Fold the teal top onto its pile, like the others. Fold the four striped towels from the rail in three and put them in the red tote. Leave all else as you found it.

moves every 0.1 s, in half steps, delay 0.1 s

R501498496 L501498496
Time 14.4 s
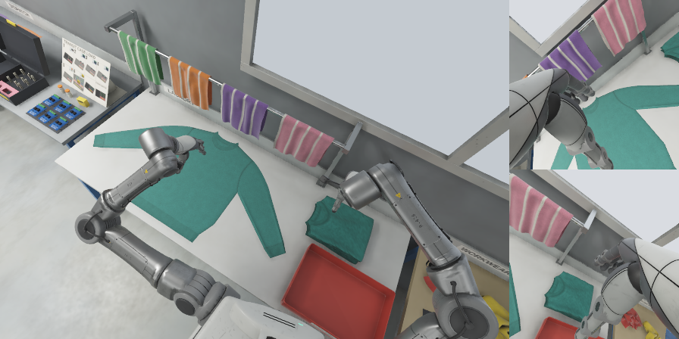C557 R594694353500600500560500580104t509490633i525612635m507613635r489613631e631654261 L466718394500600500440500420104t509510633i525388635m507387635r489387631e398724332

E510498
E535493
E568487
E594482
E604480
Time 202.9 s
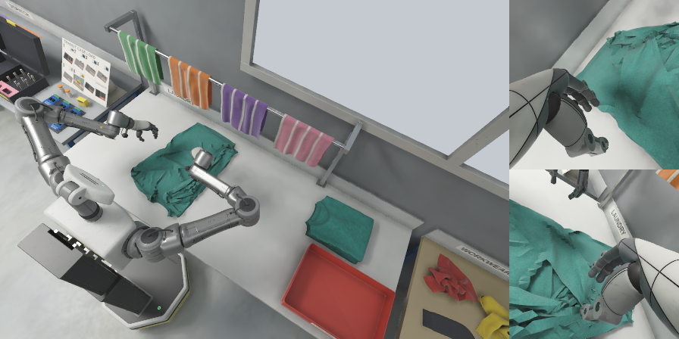C557 R457822460504600507457495590047t513519634i525582636m506583636r489583631e522763365 L385829505504600502413505451053t513484634i525414635m507414636r489414632e281748468

R411502477497480507500 L553506548502482499500
R412502479497480507500 L554508549502482499500
R412502479499480505500 L555508551502482499500t500501500
R412502483498482504500 L555508551502482499500
R416504486498482504500 L554508549503482501500e570518530
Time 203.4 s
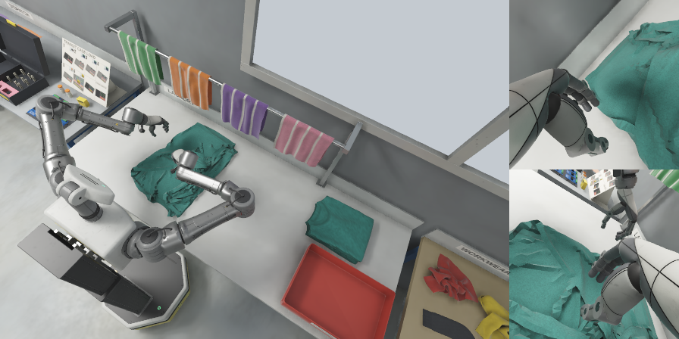C557 R433823455499600505442495581047t513519634i525582636m506583636r489583631e517766376 L399832519504600503422505438054t513484634i525414635m507414636r489414632e296753478

R423504493499484503500 L553508548503484501500e571518527
R428504497499484503500 L552508546503486501500e570516523
R431504502500486500500 L548510543502486499500
R433506506500486500500e460500550 L544510541502488499500i500499500r500499500
R435506512500486500500 L542508538502490499500
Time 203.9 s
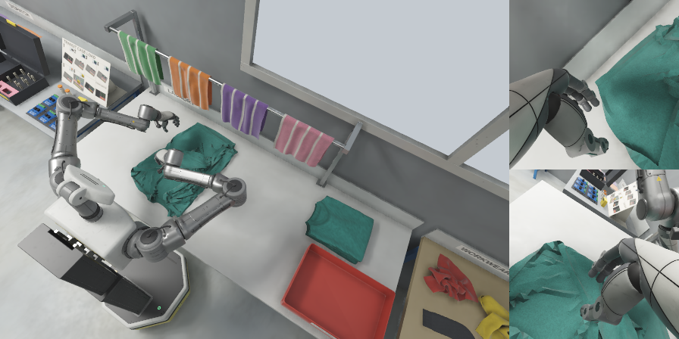C557 R412825454497600503431495572047t513519634i525582636m506583636r489583631e508768390 L413835532503600503431504427054t513485634i525414635m507414636r489414632e313757484

R435508512500486500500 L539510533503492501500
R435510512500488500500 L534512529503494501500
R434510515500488500500 L532512525503494501500
R434514515499488498500 L531516523500494500500
R437516515499488498500 L529518524500496500500
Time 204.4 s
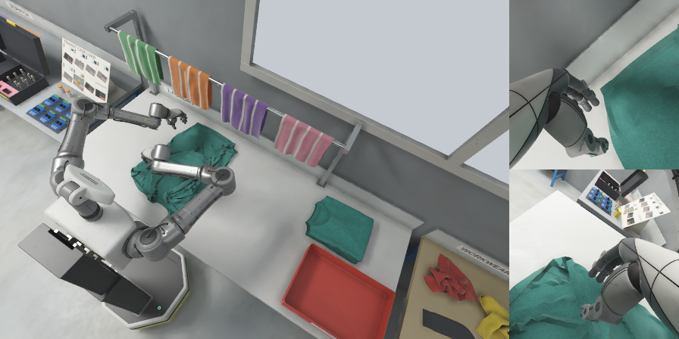C557 R395828458497600502422497563047t513519634i525582636m506583636r489583631e495769403 L423838541503600503437504423055t513485634i525413635m507414636r489413632e326761486

R441516515499488498500 L529518524501496502500
R443516514499490498500 L529520524501496502500
R447518514500492500500 L530520522
R452518513502494499500 L529520520500496500500e556518499
R458520512502496499500 L527520521498496501500e558520495
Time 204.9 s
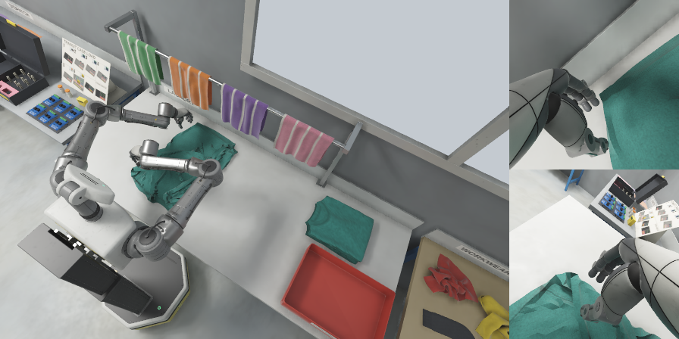C557 R379833463499600499416500555047t513519634i525582636m506583636r489583631e480770413 L431844548502600502439503420055t513485634i525413635m507414636r489413632e339767487

R463522509 L526518519e556526496
R469530507500498500500 L522520517501498502500e550528493
R474534507 L521516515501498502500
R476542507 L519514512501498502500
R480546505e477534505 L516512511501498502500
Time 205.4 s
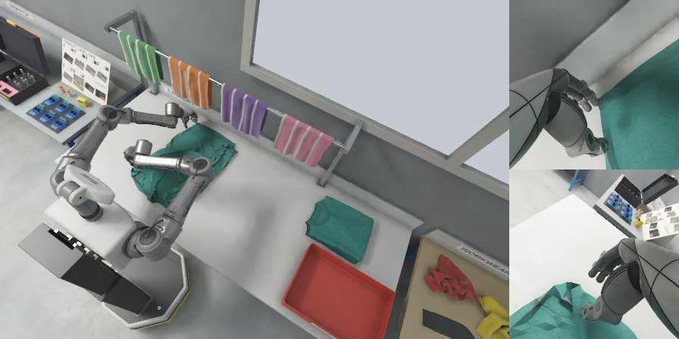C557 R369840467500600499415501553047t513519634i525582636m506583636r489583631e470775418 L437850554500600500441501419055t513485634i525413635m507414636r489413632e351771485

R483540503e479530504 L514510508500498500500
R488530503e487524501 L510508505500498500500
R492518498e491518501
R499504498e502504499
L500496496
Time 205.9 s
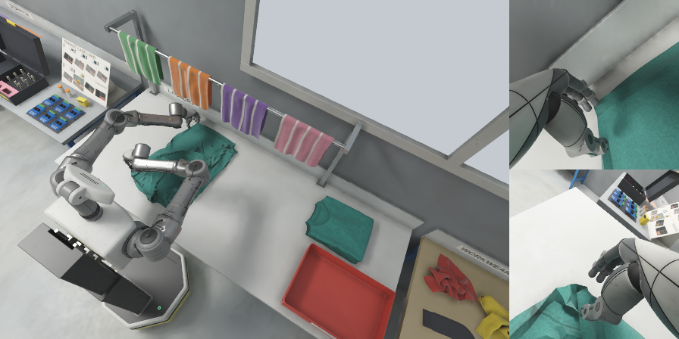C557 R365850468500600499415501553047t513519634i525582636m506583636r489583631e465782419 L440853557500600500443500418055t513485634i525413635m507414636r489413632e358775484

hold
R501500497 L501498495
R503524493 L501512495
R505544492 L502524492
R503536493 L502520492
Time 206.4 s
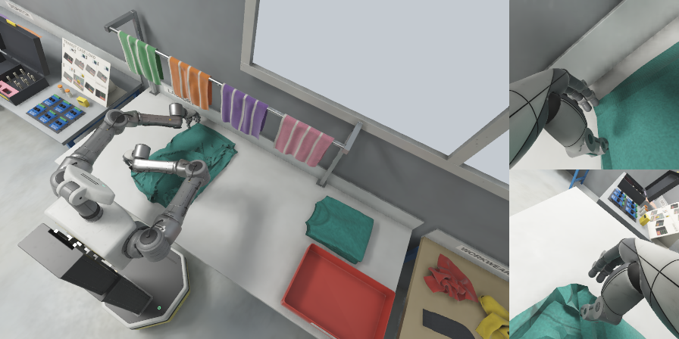C557 R365852468500600499415500553047t513519634i525582636m506583636r489583631e465783418 L441854557500600500443500418055t513485634i525413635m507414636r489413632e358776484

hold
hold
hold
hold
L500498496
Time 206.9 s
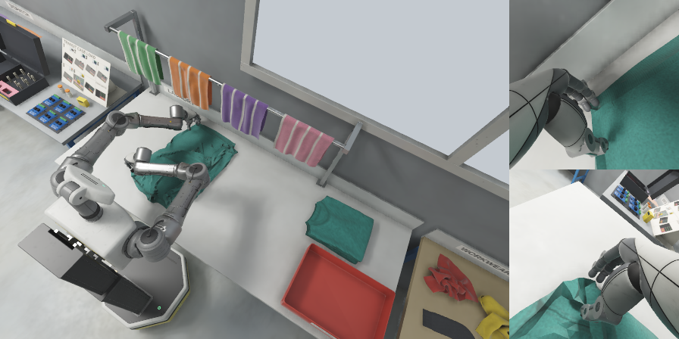C557 R366857468500600499415500553047t513519634i525582636m506583636r489583631e465787418 L441857556500600500443500418055t513485634i525413635m507414636r489413632e359778483

R502500499 L500502496
R501502497 L500504496
L500504496
R501500497 L500504496
R501502497 L500506496
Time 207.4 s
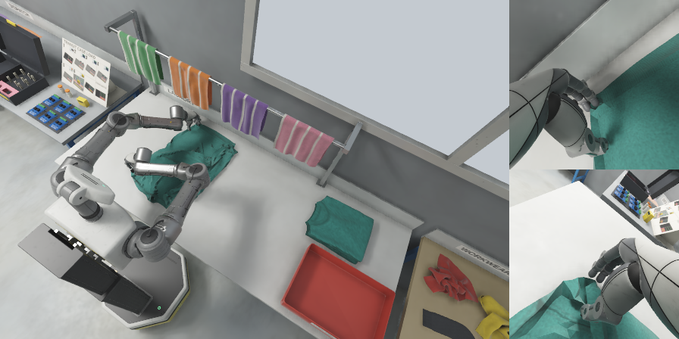C557 R366857468500600499415500553047t513519634i525582636m506583636r489583631e465788418 L441858556500600500443500418055t513485634i525413635m507414636r489413632e359779483

R501504497 L500506496
R501504497 L500506496
L500504496
R501500497 L500504496
R501502497 L500504496
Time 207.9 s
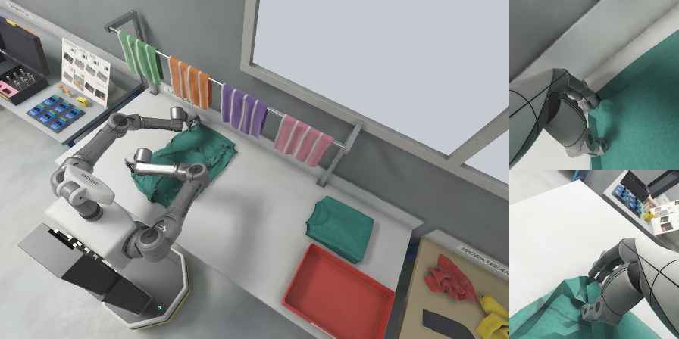C557 R366858468500600499415500553047t513519634i525582636m506583636r489583631e465788418 L441860556500600500443500418055t513485634i525413635m507414636r489413632e360780483

R501504497 L499504494i499500500
R501504497
R501504497
R501504497t500502500i500498500m500498500r500499500 Lt500498500i500502500m500502500r500502500
Rr500498500 L498504497t500494500i500503500r500505500
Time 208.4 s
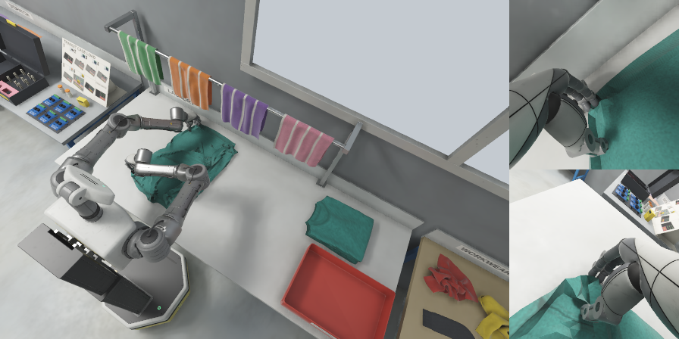C557 R366860468500600499415500553047t513519634i525582636m506583636r489583631e465789417 L441861556500600501443501418055t513485634i524413635m507414636r489413632e360781483

R501502497 Lt501482498i500510499m500506499r500506500
R501504497 Lt502472494i499516498m500509498r500505500
R501506497t500502500i500498500m500498500r500499500 Lt502471492i499518497m500511498r500505500
R501506497t500505499r500496500 Lt501484495i499512498m500508498r500507500
R501506497t501513498i499493499m500496499r500493500 Lt498497500i500505500m500505500r500507500
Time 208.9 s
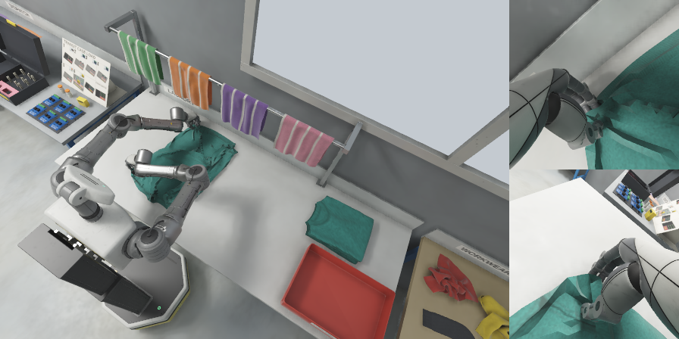C557 R366861468500600499415500553042t514521634i525580635m506580635r489581631e465790417 L441861556500600500443500418011t518455628i524431633m507425634r489421632e360781483

Rt500503500i500497500m500497500r500498500 Lt497507503i500498501m500500501r500503500
R501502497t500510498i500494499m500496499r500497500 L497502495t496516505i501492502m500496502r500498500
R502502499501500502500t502523494i499487497m500492498r500495500 Lt496521505i501489503m500493502r500495500
R502504499t503529490i499483495m500491497 Li501488502r500495500
Rt501517495i499490498m500494499r500494500 Lt498512502i501489502m500495501
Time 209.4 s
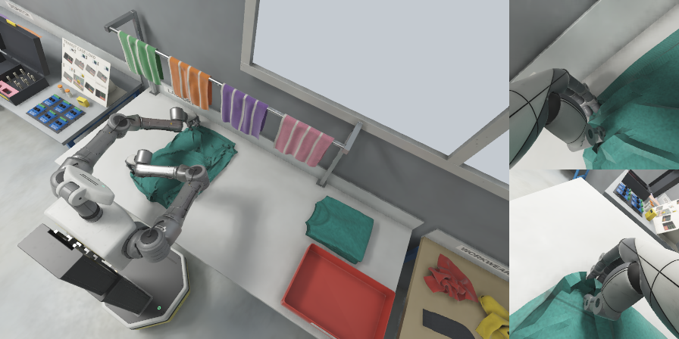C557 R366861467500600500415500553013t517540631i524567633m506572634r489573631e465791417 L441861556500600501443501418029t515471633i524428634m507423635r489422632e360781483

Rt498500501i500499501r500495500 Lt499508500i501491501m500497500
R502502499t498494503i500501501m500500501r500495500 Lt499507500i501492501m500497500
R501504497t498493503i500501501m500499501r500496500 Lt499506500i501493501
R501506497t498493503r500496500 L500504496
Rt498493502i501503501m500500501 Lt499500500i500497501r500501500
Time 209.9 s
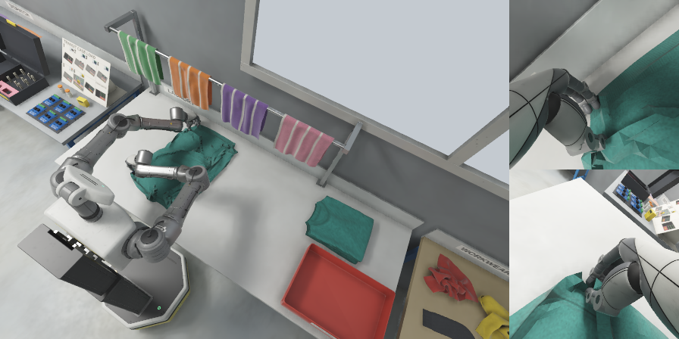C557 R366862468499600500415500553006t518544631i524564633m506567634r489566631e465791417 L441861556500600501443501418043t514479634i525420635m507419635r489420632e360781483

Rt498492502i501503501 Lt501489499i499504500m500503500r500505500
Rt498492503m500501501 L498506497t502479496i499510498m500506499
Rt498492503i500503501 Lt502475494i499514497m500508498
R503506498 Lt501486497i500510499r500503500
R503506498i500502501 Lt499499500i500503500m500503500r500504500
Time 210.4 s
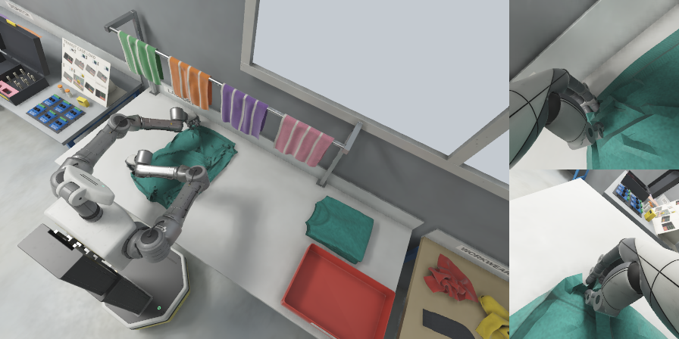C557 R366861468499600500415500553009t517542632i524566634m506567634r489564631e465791417 L441861556500600501443501418013t518458630i524431633m507426634r489425632e360781483

Rt498492502 L500504496t498506503i500499501m500501501r500505500
R503506498r500499500 Lt498507503r500505500
Lt498506502i501498501
Lr500503500
R503504498 L497506495t499505502m500500501
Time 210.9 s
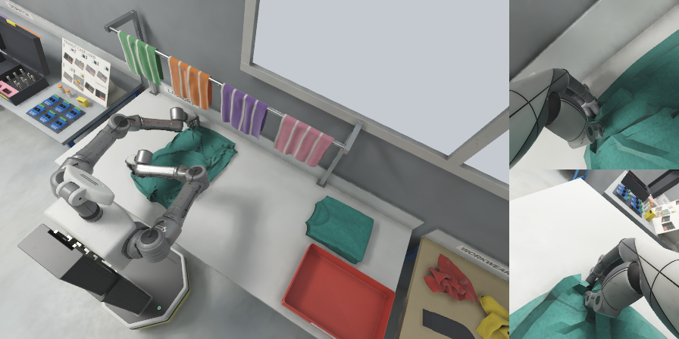C557 R366861468499600500415500553012t517539632i524566635m506568635r489563631e465791417 L441861556500600501443501418016t517462632i524432634m507428634r489432632e360781482

Rt498493502i500503501m500502501r500503500 Lt499506502i500496502m500499501r500499500
Rt498490502i500505501m500504501r500508500 Lt498509502i500494502m500497501r500493500
Rt498489502i500507501m500506501r500511500 Lt498511501i500492501m500495500r500491500
Rt498489502m500505500 L500508496t498511501i501492501r500492500
Rt498490502i501505500m500504500 Lt498510501i501492501m500496501
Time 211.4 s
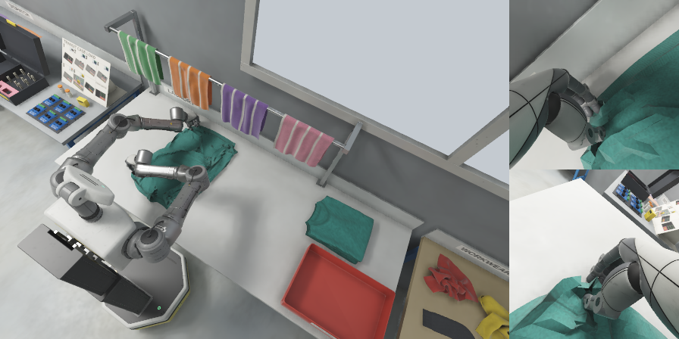C557 R366861468500600500415500553022t516534633i524571636m506572636r489572631e465791417 L441861556500600500443500418026t515469633i524428635m507425635r489425632e360781483

Rt498490502 Lt498509501
Rt498490501 Lt499508501i501494501
Rt499495501i500497500m500498500r500499500 L498506497t500502501i500498501m500501500r500503500
Rt500502500i499497500m500499500r500496500 Lt500496499i500501500r500505500
Rt501512498i499493499m500497499r500495500 Lt501483496i499508498m500505498r500506500
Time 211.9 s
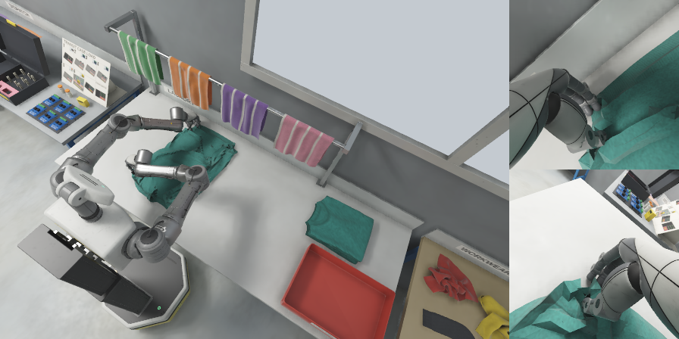C557 R366861468500600500415500553028t515529634i525574636m506574635r489574631e465791417 L441861556500600500443500418033t515474634i525425635m507424635r489424632e360781482

Rt500499501i500499500m500499500r500499500 Lt503471491i499515496m500508497
R501504497t500510497i499492498m500495499r500497500 Lt503469488i498517495m500510497
Rt502522491i499485495m500491497r500495500 L499504494t502474488i498516495m500509498r500503500
Rt503531486i498480493m500489496 Lt500485494i499511497r500504500
Rt501520492i499489496m500493498r500496500 Lt499492497i499508498m500503500r500504500
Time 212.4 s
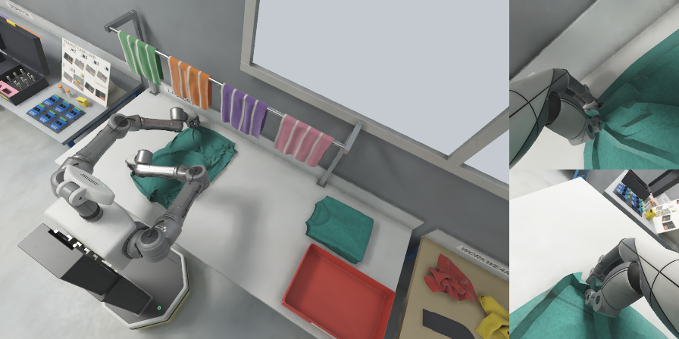C557 R366862468500600500415500553002t518546629i524561633m506566633r489567631e465791417 L441861556500600500443500418000t519451628i524435632m507435632r489430632e360782483

R501500497t500510497i499493498m500498500r500497500 Lt498498500i500505500m500501501r500504500
R502504499t499504499i499495499m500500501r500497500 L500506496t498502502i500504500m500500501r500504500
R500506500t499500501i500496500r500497500 Lt498505503i500502501m500500501
Rt498498501i500498500m500500501 Lt498505503r500503500
Rt498497502i500499501 L497508495t498505502i500500501
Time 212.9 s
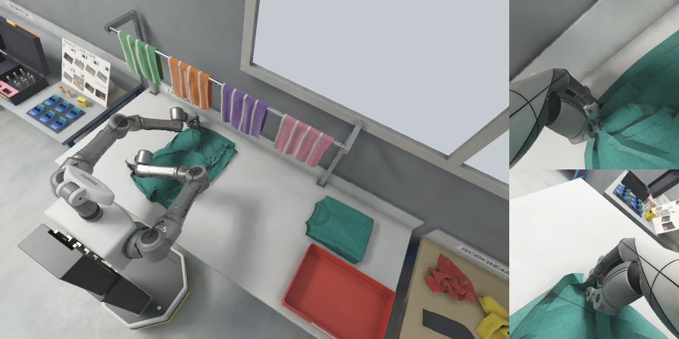C557 R366862468499600500415499553001t518545631i524561634m506564634r489562631e465791417 L441861556500600501443501418003t518454631i524437634m507435634r489436632e360782482

Rt498496502i500501501m500501501r500501500 Lt498505502i501498501m500499501r500499500
Rt498492503i500504501m500502501r500504500 Lt498508502i501496501m500498501r500495500
R503506498t498490503i500506501m500503501r500506500 Lt498510502i501495501m500497501r500493500
Rt498489503i501507501m500503501 Lt498509501i500494501
R503506498t498487503i501506501m500503501 Lt498509501m500497501
Rt498487503 Lt499508501i500494502
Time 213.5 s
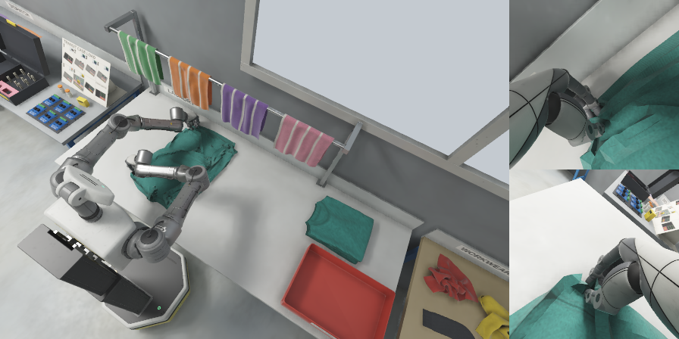C557 R366861468499600500415500553007t517542632i524565635m506566635r489567631e465791417 L441861556500600501443501418013t516463634i525435634m507433635r489431632e360782482

R503506498t498487503 Lt499507501i501494502m500498500
R503506498t499493502i500499500m500498500r500498500 L500508496t500502501i501497501m500501500r500503500
R503506498t500501500i499497499m500498499r500496500 Lt500495499i500501500r500504500
R503506498t501514495i499491497m500495498r500495500 Lt502481494i499508497m500506498r500506500
R503504498t502525490i498486495m500493497 Lt504468487i498516494m499509496
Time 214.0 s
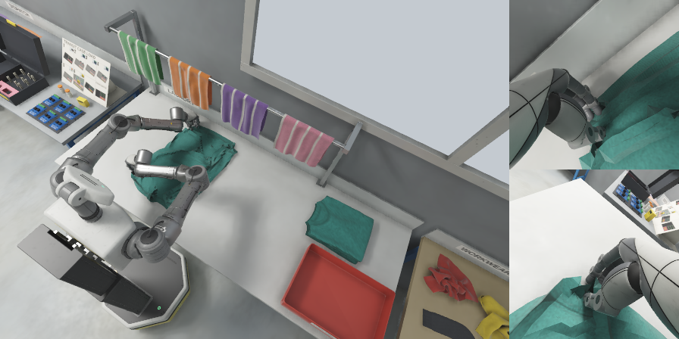C557 R366861467500600500415500553014t516537634i525568635m506566635r489566631e465791417 L441861556500600500443500418018t516467634i524434635m507432635r489433632e360781482

Rt503529487i498484494m500492497 Lt504467484i498518493m499510496
Rt503528485i498484493m500492496 Lt503472486i498516494m500508497
R499502498t503529484i498482493m499491496r500499500 Lt503472485i498517493m500506498r500502500
R501504497t503528484r500498500 Lt503471485i498518493m500506498r500503500
R501504497t503526486i497483493m499491497 Lt502475487i498517494r500504500
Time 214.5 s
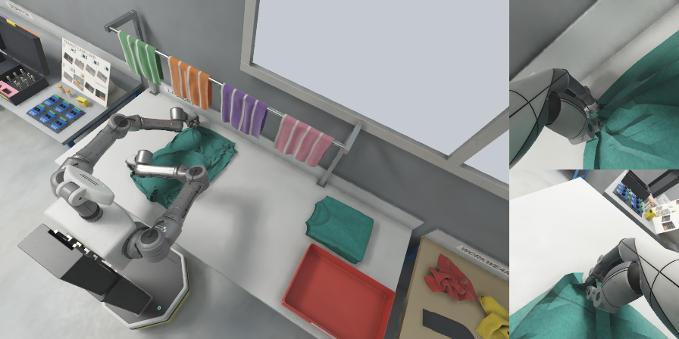C557 R366862468500600500415500553000t518548631i525563634m507563634r489562631e465791417 L441861556500600500443500418000t518453631i524438633m506440633r489437632e360782482

Rt502522489i496485494m500493497r500498500 Lt501481492i498514496m500504499
Rt502525487i496483493m500492497 Lt502479491i498515495m500505499
Rt503529484i496481492m500491496 Lt502477489i498516494m500506498r500502499
R502506499t503529483i496480491 L499506494t503472485i497519492m500508497
Rt503530483i496479491m500490496r499499500 L499506494t504468482i496522491m499509496r500502500
Rt503530483 Lt504467481i497522490m499509496
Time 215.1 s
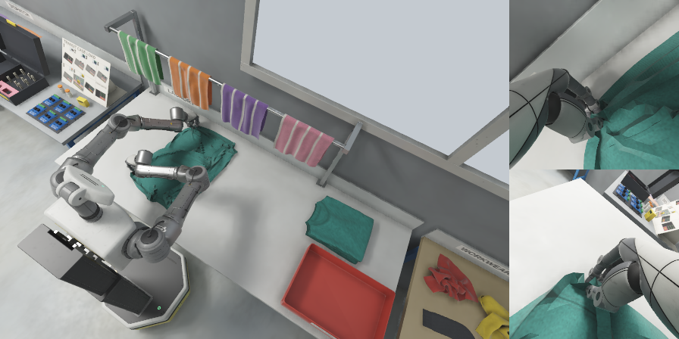C557 R366861467499600500415499553000t519548631i524563634m506560633r489560631e465792417 L441861556500600501443501418000t518454632i525439634m507441634r489442631e360781482

R503504501t503530483r500499500 Lt504466481i496523490m499509496r500501500
Rt504531482 Lt504466481m500509496r500501500
Rt504531482i500477490r500499500 Lt504467481i499524489
Rt504531482 Lt504467481m500510496r500502500
Rt504531482 Lt504467481m499510495
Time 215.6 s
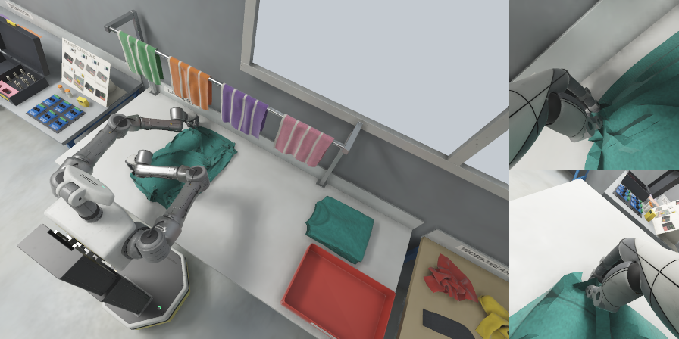C557 R366861468499600500415499553000t519549631i523563634m506559634r489559631e465791417 L441861556500600501443501418000t518452632i524439635m506442634r489444631e360781483

Rt504530483i494480491m500491496r500499500 Lt504466481
Rt503530483m500490496 Lt504466481i498525489m500510495
Rt503530483r500499500 Lt504466480i498525488
Rt504530482i491481492m500489495r500498500 Lt504466480
R503496493t504531482 L500502496499502503500t504466480i497526488m499510495
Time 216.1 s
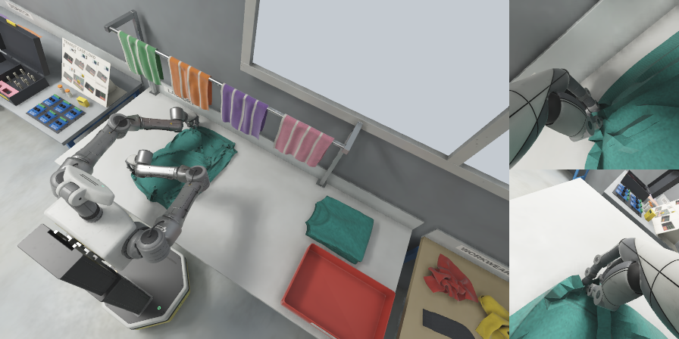C557 R366861468499600500415500553000t519551631i530559634m506559634r488558631e465791417 L441861556500600501443501418000t518452632i524438636m506443634r489446631e360781483

R508480490t504531482i492480491 L502492492502506503500t504466480
R513462487t504530482i493477490 L504480491505510504500t504466480r500501500
R515450482t503530482i496475488m499489495r500499500 L504466488508512505500t504466480
R517446478t503530482i499472487 L505460485508514505500t504466480
R519450477t503529482i494475488m500489495 L507464484508516505500t504466480
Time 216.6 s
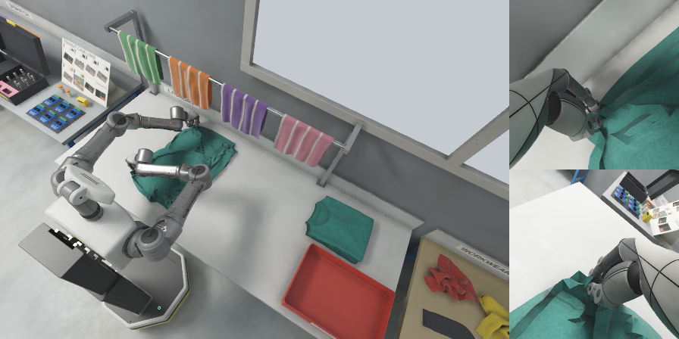C557 R368855466500600500415500553000t519553630i527563636m506559634r488556631e469787416 L442857555498600504437501422000t518452632i525438636m505443634r489446631e358778483

R528456476t503529482 L512468485509518506500t504466480
R538462470t503529482i494475488 L520474483510522508500t504466480
R547464462t503529482 L529474478510526508500t504466480e520482495
R554466458t503529482 L536474471510528508500t504466480e524482493
R555470459t503529482 L536478471510528508500t504466480e528486492
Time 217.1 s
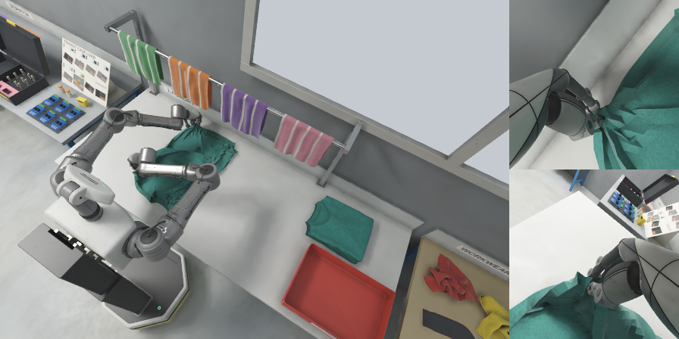C557 R377844459499600500415499553000t519553630i526563636m507558634r488555632e479780413 L446850552493599513424503435000t518451632i525438636m505443634r489446631e358772484

R546478465t503529482 L529482475510524508500t504466480
R530486477t503529482 L518488484508514505500t504467480m500511494
R514492489t503529482 L506494491503506501500t504467480
R502498496t503529482 Lt504467480
Rt503529482 L498498497t504467480m501510495
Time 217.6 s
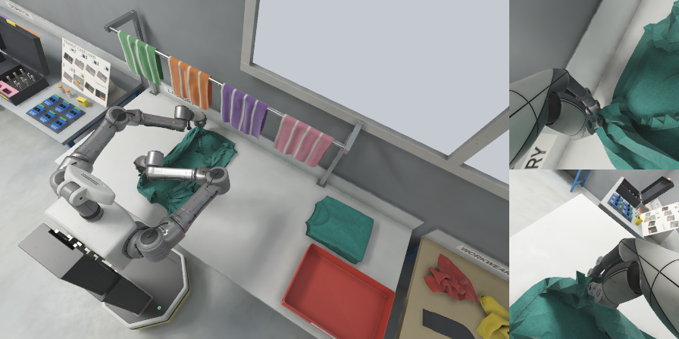C557 R387839451499600500415499553000t519553630i527563636m507558634r488555632e490776406 L452846548491597521414503449000t518451632i525438636m505444634r489446631e361769483

Rt503529482 Lt504467480
Rt503529482 Lt504467480
Rt503529482 Lt504466480
R501500497t503529482 Lt504466480
Rt503529482 Lt504466480
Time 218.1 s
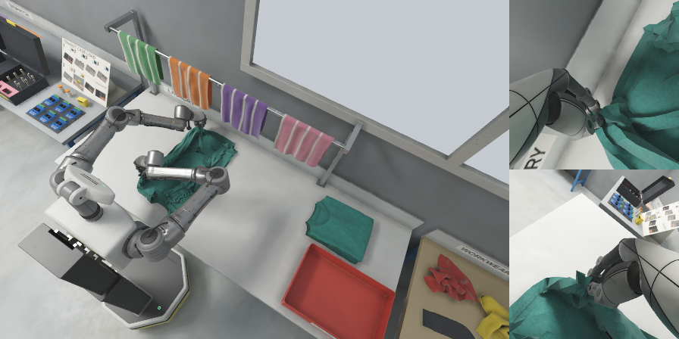C557 R387839452500600500415500553000t519553630i527563636m507558634r488555632e490776407 L452846548491597521414503449000t518451632i525438636m506444634r489446631e361769483

Rt503529482 Lt504466480
R501498497t503529482 Lt504466480i495527487
Rt503529482 Lt504466480m500511494
Rt503529482 Lt504466480i495527487r500501500
Rt503529482 Lt504466480
Rt503529482 Lt504466479
Rt503529482 Lt504466480
Rt503529482 Lt504467480
Rt503529482 Lt504467480
R511496491t503529482 L506496491504506502500t504467480
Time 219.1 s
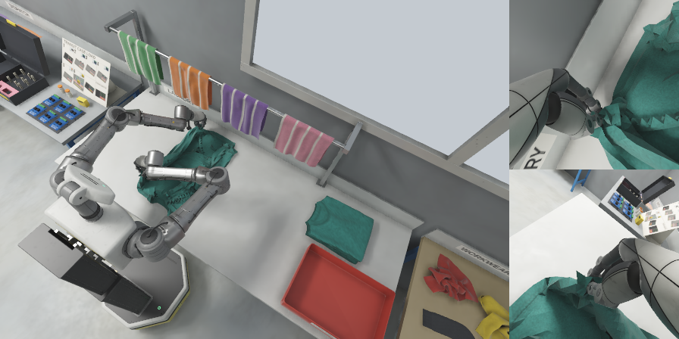C557 R387839452500600500415500553000t519553630i527563636m507558634r488555632e490776407 L452846548491597521414503449000t519450632i526438636m507443634r489447631e361769483

R523494481t503529482 L518498484506514506500t504466480
R536492471t503529482e534486475 L528498476507520507500t504466480
R545490466t503529482 L534498472510522508500t504466480
R547490466t503529482 L535496474511524507500t504467480
R545494466t503529482 L533498473510524505500t504467480
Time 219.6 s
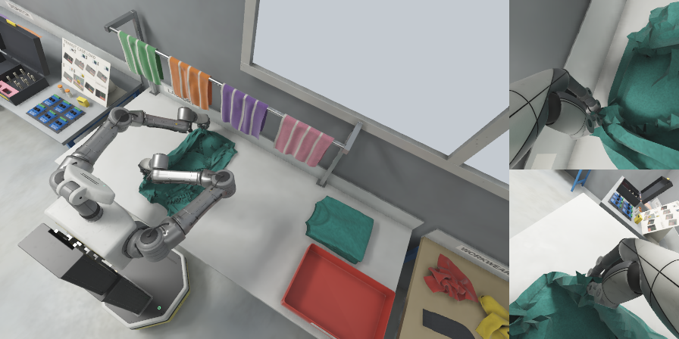C557 R395837446499600500415499553000t519553630i527563636m507558634r488555632e496774401 L458846544490595528407501463000t519450632i526438636m507443635r489447631e365769482

R545504466t503529482r500499500 L531502474509520504500t504466480
R544518468t503529482 L531510474509518504500t504466480
R544534468t503529482 L533522473509516504500t504466480
R544548468t503529482 L531530474508514502500t504466479
R537550473t503529482 L528530476507512500500t504466479
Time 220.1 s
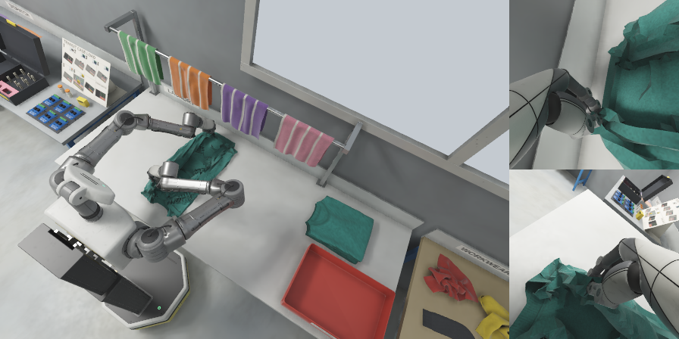C557 R407842438499600500415499553000t519553630i527563636m507558634r488555632e507776390 L468849538492592538402499480000t519450632i526438636m507442635r489447631e371771480

R530546477t503529482 L520524483507510500500t504467479
R518530484499500498500t503529482 L511518487504508500500t504467480
R506512491t503529482 L503508493t504466480
Rt503529482 L498498497502500499500t504467480
Rt503529482 Lt504467480
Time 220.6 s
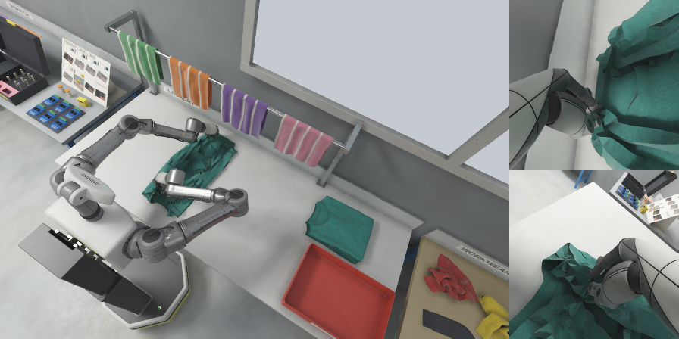C557 R413850434500600500415500553000t519553630i527563636m507558634r488555632e512783383 L472854536494591542401500486000t519450632i526438636m507442635r489447631e374776478

Rt503529482 Lt504467480
Rt503529482 Lt504466480
Rt503529482 Lt504466480
Rt503529482 Lt504467480
R496498500t503529482 L496498498t504466479
Rt503529482 Lt504466479i494528487
Rt503529482 Lt504466479
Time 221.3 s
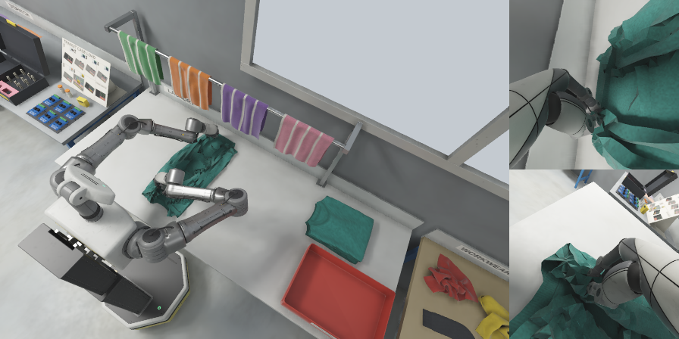C557 R412850434500600499415500553000t519553630i527563636m507558634r488555632e511783383 L472854536494590542401500486000t519450632i526438636m507442635r489447631e374777478

Rt503529482 Lt504466479
Rt503529482 Lt504466479m499513494r500501500
Rt503529482 Lt504466479
R499500498t503529482 Lt504466479m498513494
R499504494t503529482 L498500497t504466479
R496508490t503529482 Lt504465479
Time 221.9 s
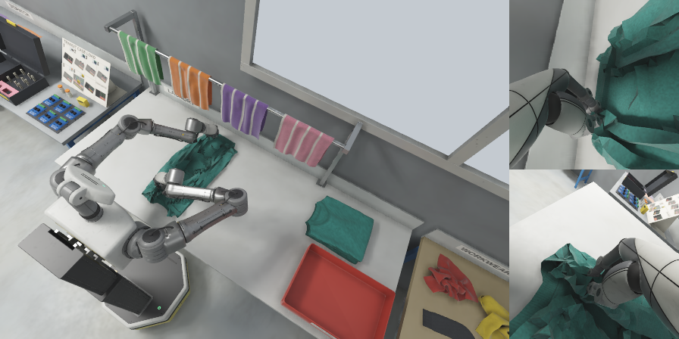C557 R412850434500600499415500553000t519553630i527563636m507558634r488555632e511783383 L472854536494590542401500486000t519450632i526438637m508442635r489448631e374777478

R496510486t503529482 L499502494t504466479
R496512486t503529482 L499502494t504466479m500513493
R495510489t503529482 L500502496t504466479
R496508490t503529482 L500502496t504466479
Rt503529482 Lt504465479
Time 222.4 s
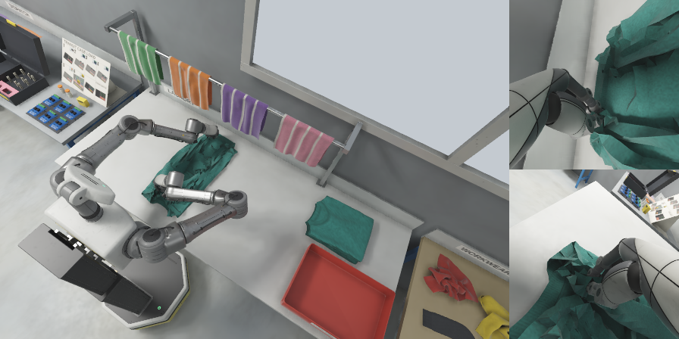C557 R412853432500600500415500553000t519553630i527563636m507558634r488555632e511786382 L472855536494590542401500486000t519450632i526439637m506443635r489448631e374777478

Rt503529482 Lt504465479
Rt503529482 Lt504465479
Rt503529482 Lt504465479
Rt503528483 Lt504466480
Rt501518490i495481492m499493496r500502500 L499496498t502477488i495520491m500508495r500497500
R501498497t499500500i497491497m500499499r500505500 L502496499t500495498i497510496m500502498r500494500
Rt497484504i499501500m500506501r500509499 L503496498t498510502i499500499m500495500r500489500
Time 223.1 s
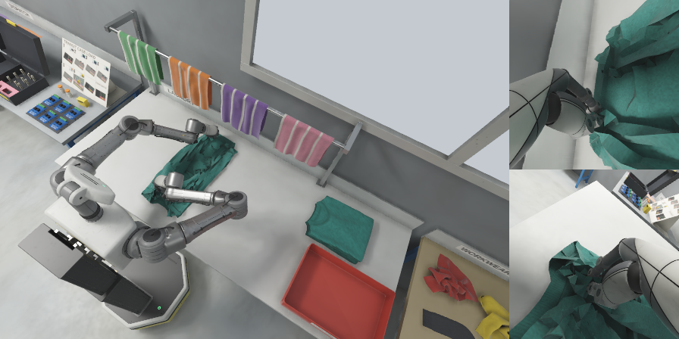C557 R412854431500600499415500553000t519553630i526563636m506558634r488555632e511787382 L472855536494590542401500486000t519450632i525438637m507443635r489447631e375778477

R502496496t497485504i499498499m501503501r500506500 L503496498t498509502i500503499m500498500r500494500
Rt497482504i499501499m501506501r500506500 L503496498t498512502i499500499m500495500r500494500
R502496496t499494501i500501500m500502500r500502500 L503496498t499506501m500498500r500498500
R501496495t499496500i500505500m500504500r500505500 L503496498t499505500i500495500m500495500r500495500
R501496495t500501499i500502500m500501500r500502500 Lt500501500i500498500m500499500r500498500
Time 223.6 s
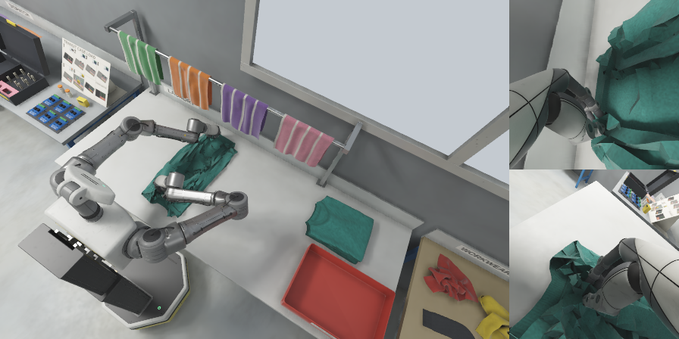C557 R413853431500600499415500553013t516535635i525564635m507565635r488564631e512786381 L474855536494590542401500486009t516463635i524438635m507437635r489437631e377778476

R502496496t500498500i500504500m500504500r500504500 L501494497t500503500i500495500m500496500r500496500
R504496495t500499500i500501500m500501500r500501500 L499492498t500501500i500498500m500499500r500499500e513496494
R504492495t499496500i500504500m500504500r500504500 L498488497t499504500i500495500m500495500r500496500
R506486494t500499500i500501500m500501500r500501500 L497482495499498498500t500501500i500499500m500499500r500499500
R509478495t499496500i500505500m500504500r500504500 L494474494498496497500t499504500i500496500m500496500r500496500
